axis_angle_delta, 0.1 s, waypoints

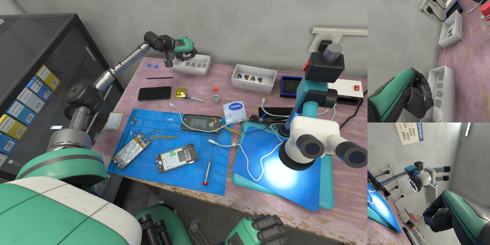R 508 -101 114, 91 -18 -37, 41 27 87, 0, tips 13 40 123, 21 48 125, 4 50 125, -12 51 122, -28 53 109. L 635 607 73, 19 28 -94, -97 18 -15, 0, tips 18 -40 106, 19 -53 108, 7 -44 65, -10 -42 58, -22 -41 53. Camera 362 -77 694, 13 52 -84, 88 -45 -15

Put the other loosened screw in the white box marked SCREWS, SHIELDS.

right position: 0.0 0.0 -0.1; rotation: -0.10 1.00 0.00 0.1; gripper: 0.0; thumb: 0.2 0.4 0.0; index: 0.0 0.2 0.0; middle: 0.0 0.0 0.0; ring: 0.0 0.0 0.0; little: 0.0 0.1 0.0
left position: 0.2 0.1 -0.2; rotation: 0.36 0.45 -0.82 3.4; thumb: 0.1 -0.4 -0.2; index: 0.1 0.4 -0.2; middle: 0.0 0.0 0.0; ring: 0.0 0.1 0.1; little: 0.0 0.0 0.0
